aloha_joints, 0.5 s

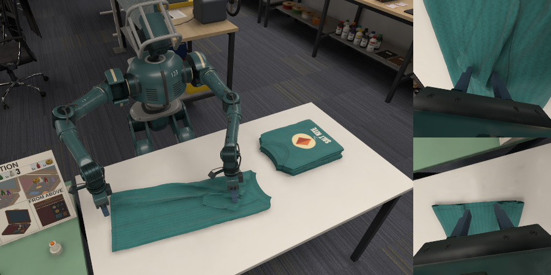R joints 103 51 -115 68 -77 79 -77, 545 -411 85, 0 0 -100, -100 -1 0, 51. L joints 84 8 -97 41 82 -67 -78, 676 107 28, 29 1 -96, -87 42 -26, 44. Torso joints 293. Base. Camera 1370 -336 1084, -68 31 -66, 42 91 -1
[1.474, 0.135, -1.697, 0.713, 1.433, -1.174, -1.370, 0.40, 1.790, 0.897, -2.007, 1.185, -1.345, 1.387, -1.346, 0.46, 0.293, 0.000, 0.000, 0.000]

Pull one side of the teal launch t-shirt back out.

[1.469, 0.135, -1.692, 0.706, 1.436, -1.167, -1.378, 0.16, 1.790, 0.897, -2.007, 1.185, -1.345, 1.387, -1.346, 0.46, 0.293, 0.000, 0.000, 0.000]
